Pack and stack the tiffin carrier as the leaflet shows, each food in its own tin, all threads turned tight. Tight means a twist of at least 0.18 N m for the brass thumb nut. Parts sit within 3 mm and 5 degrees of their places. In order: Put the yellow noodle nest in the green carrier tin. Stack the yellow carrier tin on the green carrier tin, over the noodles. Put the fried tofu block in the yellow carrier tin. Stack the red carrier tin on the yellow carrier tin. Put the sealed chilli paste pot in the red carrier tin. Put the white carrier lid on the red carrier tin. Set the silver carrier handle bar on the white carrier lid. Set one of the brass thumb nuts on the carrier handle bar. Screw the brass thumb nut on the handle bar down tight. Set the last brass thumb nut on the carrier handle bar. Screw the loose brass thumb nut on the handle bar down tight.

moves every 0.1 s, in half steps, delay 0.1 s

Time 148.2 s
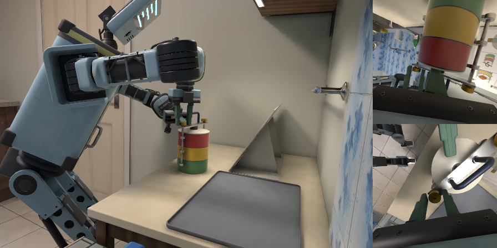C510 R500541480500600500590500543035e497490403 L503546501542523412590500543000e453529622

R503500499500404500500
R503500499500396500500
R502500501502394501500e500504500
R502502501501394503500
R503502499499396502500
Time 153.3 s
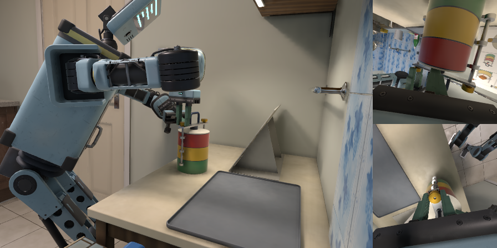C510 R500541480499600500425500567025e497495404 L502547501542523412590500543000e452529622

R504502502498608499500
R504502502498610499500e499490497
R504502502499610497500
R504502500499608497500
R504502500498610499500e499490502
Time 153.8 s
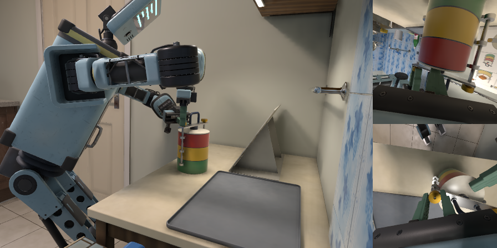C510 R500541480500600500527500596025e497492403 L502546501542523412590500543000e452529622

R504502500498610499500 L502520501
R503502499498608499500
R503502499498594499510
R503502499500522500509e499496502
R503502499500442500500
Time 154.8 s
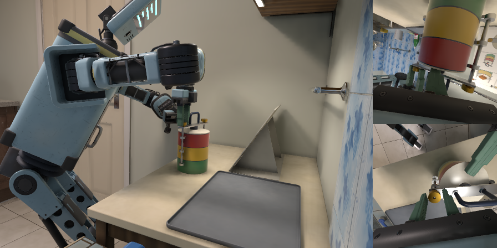C510 R500541480500600500527500596034e497493403 L502546501542523412590500543000e452529622

R502500501500396500500
R500500500502394501500
R500500500502394501500
R503502499500394500500e501506498
R502502501500396500500
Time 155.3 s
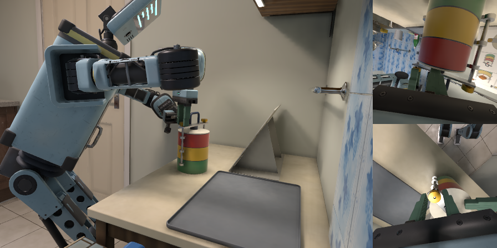C510 R500541480500600500435500576034e497495403 L502546501542523412590500543000e452529622

R502500501500396500500
R502500501502394501500e500504500
R503502499502394501500
R503502499500396500500
R500502500500396500500
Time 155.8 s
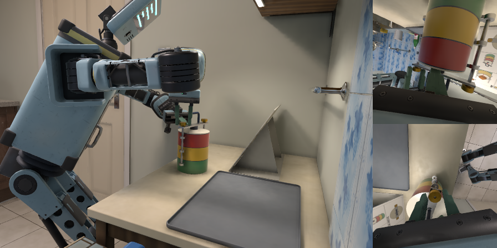C510 R500541480500600500401500489034e498497404 L502546501542523412590500543000e452529622

R500500500502396501500e500504500
R502500501502396501500
R503500499500396500500
R502502501500394500500e501502503
R502502501500394500500
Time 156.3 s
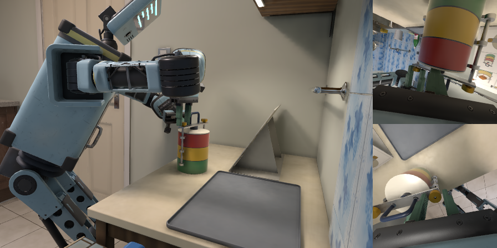C510 R500541480500600500453500412034e498498404 L502546501542523412590500543000e452529622

R502500501502396501500
R501502498502396501500
R501502498500396500500e501504503 L502520501
R503500499500394500500
R502500501502394501500
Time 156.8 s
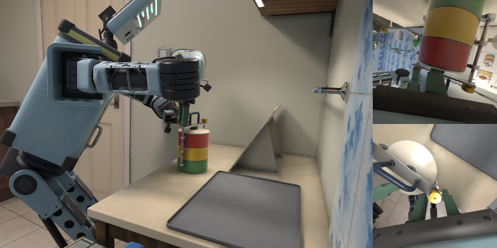C510 R500541480500600500548500412034e498500404 L502546501542523412590500543000e452529622

R502500501502404501500e499502497 L504518502
R503502499500440500500 L504518502
R503500499500478500500
hold
hold
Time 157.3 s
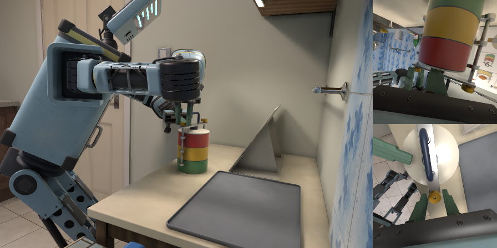C510 R500541480500600500587500451034e498500404 L502546501542523412590500543000e452529622

R502502501500520500482
R502502501500544500500
R500502500500572500500
R501502498497596501500
R500502500497608501500e501490503
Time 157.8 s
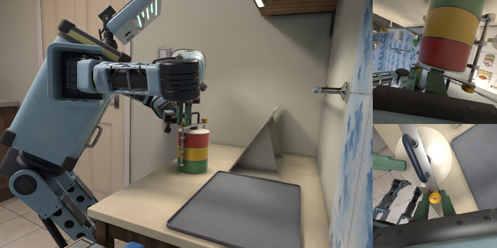C510 R500541480500600500569500427025e498500404 L502547501542523412590500543000e452529622

R500502500498610499500
R500502500498608499500
R500502500498610499500
R500502500498608499500e500492500
R502502501500608500500
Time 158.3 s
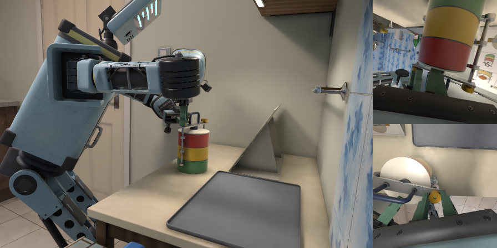C510 R500541480500600500465500406025e498498404 L502547501542523412590500543000e452529622

R502502501500610500500
R502502501497608501500e500488500
R501502503497608501500
R501502503500608500500
R501502503500610500500
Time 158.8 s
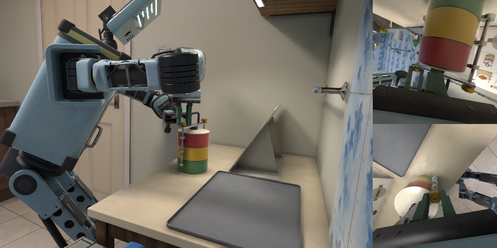C510 R500541480500600500402500480025e497496404 L502546501542523412590500543000e452529622

R502502501500610500500e499494502
R504502502500608500500
R504502502498608499500
R504502502498610499500e500492500
R504502502498610499500
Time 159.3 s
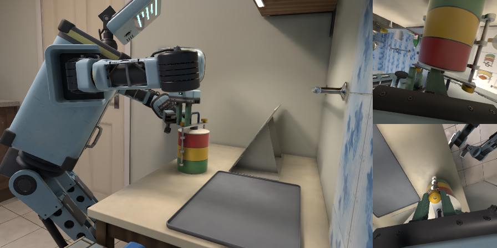C510 R500541480499600500432500573025e497495404 L502547501542523412590500543000e452529622

R504502502498610499500
R504502502498610499500e499488497
R504502502499612497500
R504502500499608497500 L504520502
R504502500498608499500
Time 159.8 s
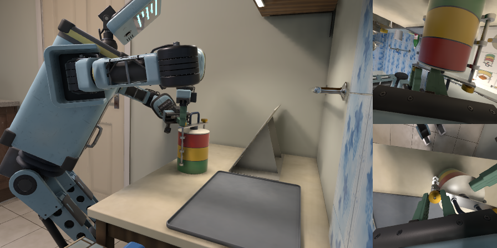C510 R500541480500600500527500596025e497492403 L502547501542523412590500543000e452529622

R504502500498610499500e499490497
R504502500498610499500
R503502499498594499510
R503502499500520500509
R503502499500440500500e500500500
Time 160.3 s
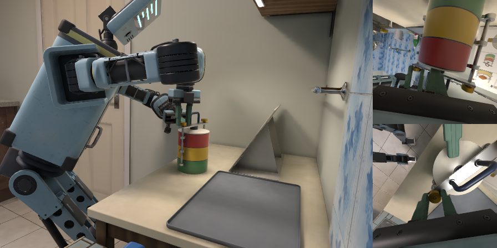C510 R500541480500600500592500539035e497491403 L503547501542523412590500543000e452529622

R503502499500402500500
R502500501500396500500
R502500501501394503500
R502500501501394503500e501502503 L502520501
R502502501500396500500
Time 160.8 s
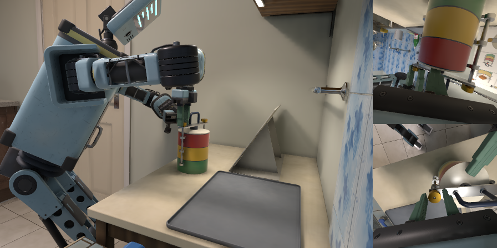C510 R500541480499600500527500596034e497493403 L503547501542523412590500543000e452529622

R500502500500394500500
R500502500502396501500
R503500499502396501500e500508500
R503500499500396500500
R502500501500396500500e501502498
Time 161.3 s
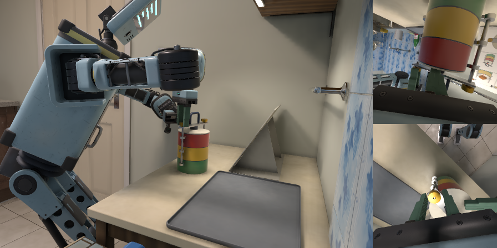C510 R500541480500600500436500577034e497495404 L502546501542523412590500543000e452529622

R502502501502394501500
R503502499502394501500
R503502499500396500500
R503500499500396500500e501502503
R502500501499394502500
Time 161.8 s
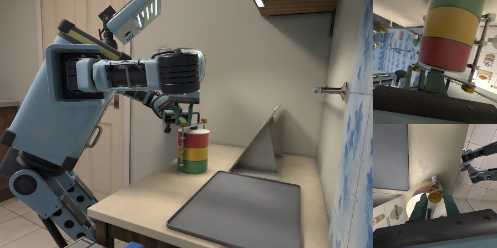C510 R500541480500600500401500489034e497497404 L502546501542523412590500543000e452529622

R502502501500396500500
R500502500502396501500e500504500
R501500498502396501500
R503500499502396501500
R502502501500396500500 L504518502
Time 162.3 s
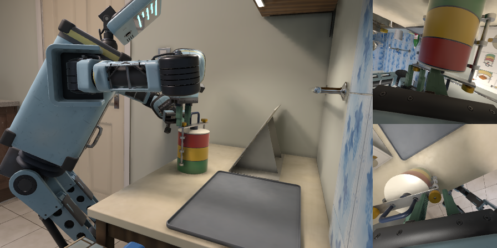C510 R500541480500600500445500416034e498498404 L502547501542523412590500543000e452529622

R502502501500394500500e501502503
R502500501502394501500
R503500499502396501500
R501502498500396500500
R502502501500396500500e502502505
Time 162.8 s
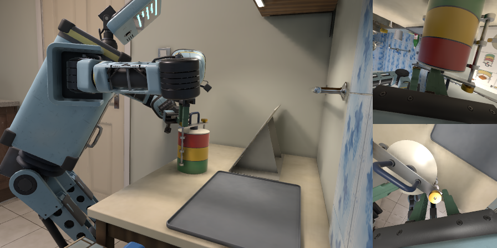C510 R500541480500600500548500412034e498500404 L503546501542523412590500543000e452529622

R502502501502402501500
R502500501502438501500
R501500498500478500500
hold
hold
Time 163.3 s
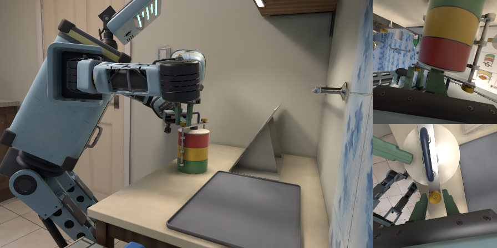C510 R500541480500600500588500452034e498501404 L503546501542523412590500543000e452529622

R502502501500522500466
R502502501500544500500
R503500499500572500500
R502500501500596500500e499490497
R502500501498606499500
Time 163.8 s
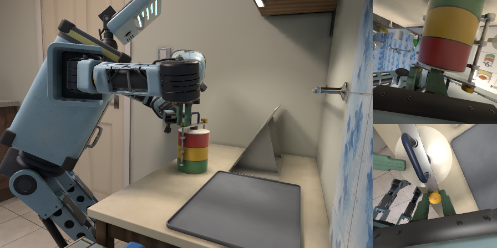C510 R500541480500600500561500421025e498500404 L503546501542523412590500543000e452529622

R502500501497610501500
R502500501500610500500
R502500501498608499500e500490500
R502500501498608499500
R502502501498610499500
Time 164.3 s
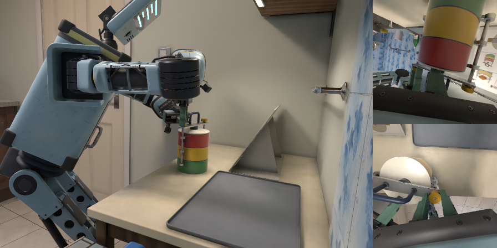C510 R500541480500600500466500406025e498498404 L503546501542523412590500543000e452529622

R502500501500610500500e499492502
R502502501500610500500
R502502501500608500500
R502502501500610500500e499492502
R502502501497610501500
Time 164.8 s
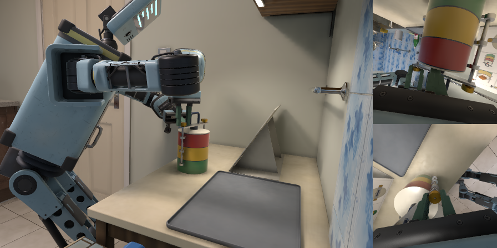C510 R500541480500600500405500470025e497497404 L503546501542523412590500543000e452529622

R502502501497610501500
R502502501498610499500e500492500
R504502502500610500500
R504502502500610500500
R504502502498610499500e499490497
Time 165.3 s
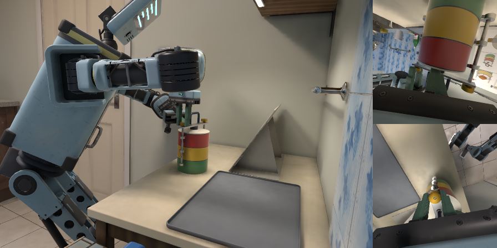C510 R500541480499600500432499573025e497495403 L502546501542523412590500543000e452529622

R504502502498610499500
R504502502498608499500
R504502502498610499500e499490497 L502520501
R504502500498606499500
R504502500498582499500
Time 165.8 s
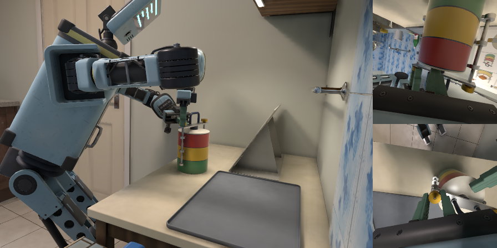C510 R500541480499600500516500599025e497493403 L502546501542523412590500543000e452529621

R502500501500488500500
hold
hold
hold
hold
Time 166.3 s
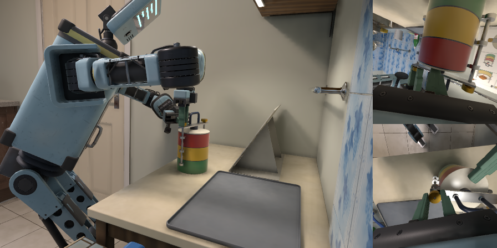C510 R500541480500600500529500596025e497493403 L502546501542523412590500543000e452529621

R502502501500518500500
R502502501500538500500
R502502501500548500500e499492502
R502500501500550500500
R502500501500548500500
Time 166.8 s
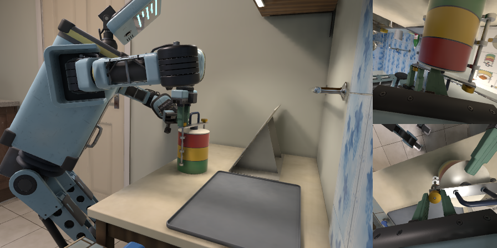C510 R500541480500600500557500582026e497492403 L502546501542523412590500543000e452529621

R502500501500544500500
R502500501500528500500
L503518503
hold
L502518501
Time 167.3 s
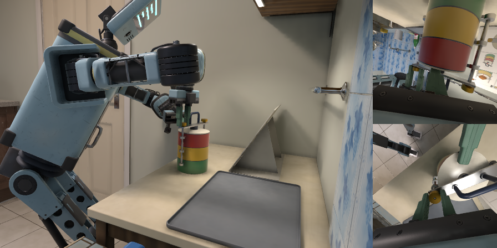C510 R500541480500600500573500569025e497492403 L503547501542523412590500543000e452529622

R503500499499502502513
hold
hold
R502502501
hold
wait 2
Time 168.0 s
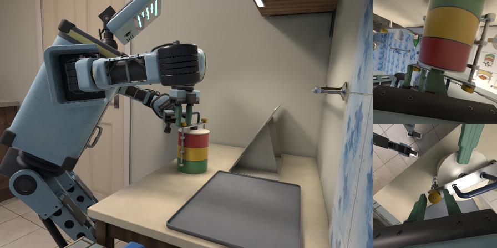C510 R500541480499600500573501568038e497492403 L502547501542523412590500543000e452529622

R502480501500500500512 L502504505507498505500
R502458501 L501490513510498508500
R501446498 L494482530510496506500
R500444489 L485482550509492504500
R502452468 L478484573513486505500
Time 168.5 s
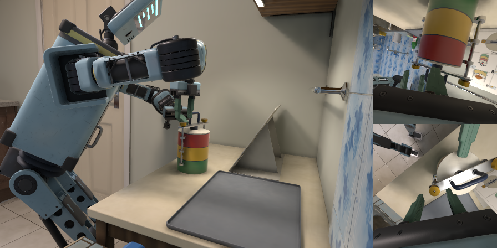C510 R501531479499600500573501568050e496487403 L501544507544531416589501546000e451521627

R506464444 L479482587516482509540
R509478421 L484482584519478512540
R511488407 L491484574521476513540
R510494402e436508425 L495484563520476515528e475448524
R510496404499500502500e434508431 L499486554517476516500e485450515
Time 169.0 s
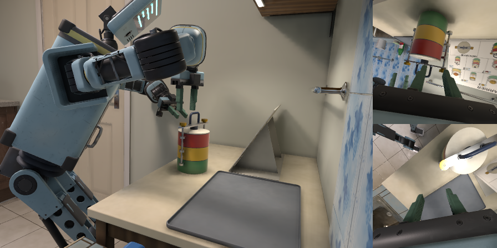C510 R503525458499600500573500568050e483488386 L498539528555549432577500563050e439508638

R510496409 L503486549517476516500e495452507
R509498417 L504488547519476517500
R508498434 L503486545518476518500
R505498457 L502486542516474518500
R503500477 L505486541514474519500
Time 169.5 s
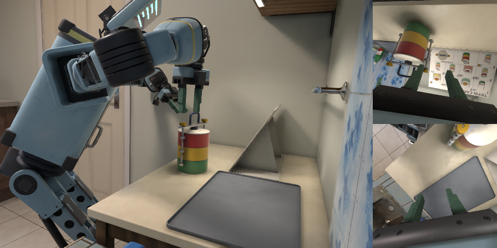C510 R505524439499600500573501568050e470492374 L498535541559567455561500579050e439497638

L505486541514476519500
R502500501500500500500 L503486538513478521500
L504488532512478518500
L503492523509482515500
L502494516506488511500
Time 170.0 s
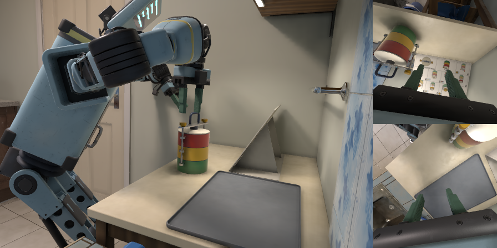C510 R505524438498600500573501568050e470492374 L499532550554580474545499589050e441490637

L501496509
hold
hold
hold
hold
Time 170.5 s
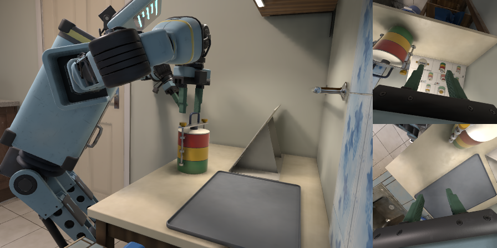C510 R505524438499600500573501568050e470492374 L499532552552582477542499591050e441488636

hold
R498500499
hold
hold
hold
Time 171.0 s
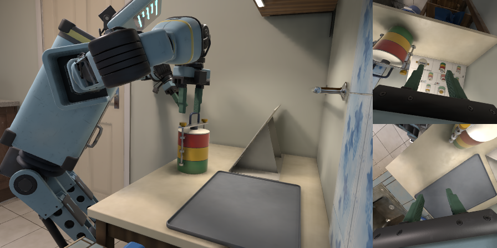C510 R505524438499600500573501568050e469492374 L499532551552582477542499591050e441488636

done
